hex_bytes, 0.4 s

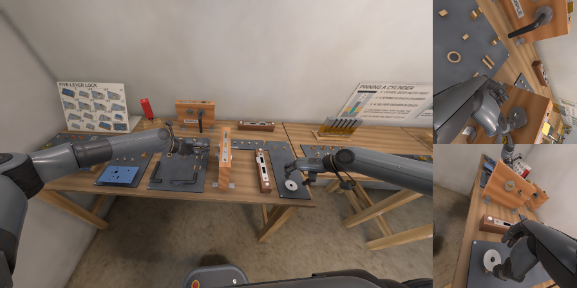R 340 539 327, -1 100 0, -81 -1 58, 50, tips 17 14 124, 27 80 124, 6 80 124, -13 40 66. L -47 491 471, 100 1 -2, 0 -86 -50, 37, tips 17 -20 123, 26 -74 124, 6 -73 125, -13 -40 67. Base. Camera 613, 0 71 70, 100 0 0

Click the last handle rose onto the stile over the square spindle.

80080398C8008008007A88008008008008008008008008008008008008008008008008008009B5800800800800800800800800800800800800800800800
